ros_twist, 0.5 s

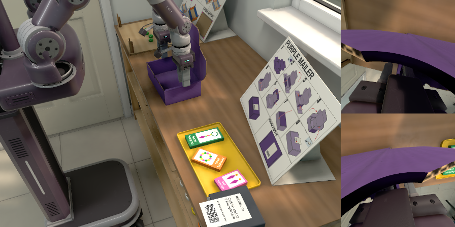R 498 -89 100, 1 -9 -100, 5 -99 9, 30. L 486 156 99, -2 9 -100, 4 -100 -9, 30. Base. Camera 180 -1038 793, 20 74 -65, 95 -31 -7

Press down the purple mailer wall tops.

right_twist: {linear: {x: -0.001, y: -0.007, z: -0.045}, angular: {x: -0.06, y: -0.01, z: 0.00}}
right_gripper: {position: 0.030}
left_twist: {linear: {x: -0.002, y: 0.006, z: -0.043}, angular: {x: 0.05, y: -0.01, z: 0.00}}
left_gripper: {position: 0.030}
cmd_vel: {linear: {x: 0.000, y: 0.000}, angular: {z: 0.000}}
